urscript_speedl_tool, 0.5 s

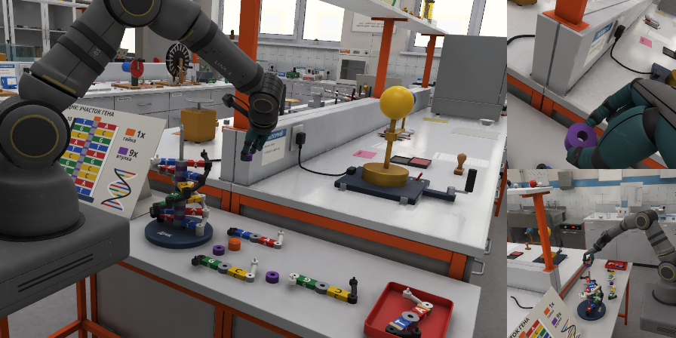R 5 255 1030, -36 91 20, 48 0 88, 12, tips 12 21 104, 13 55 105, 6 36 54. Base. Camera 487, 2 27 96, 100 -7 0

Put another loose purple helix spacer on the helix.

speedl(in_tool([0.228, -0.071, -0.038, 0.07, -0.01, -0.18]), a=5)
rq_move(255)
set_thumb([0.000, 0.000, 0.000])
set_index([0.000, 0.000, 0.000])
set_middle([0.000, 0.002, -0.002])
set_base([0.000, 0.000, 0.000])
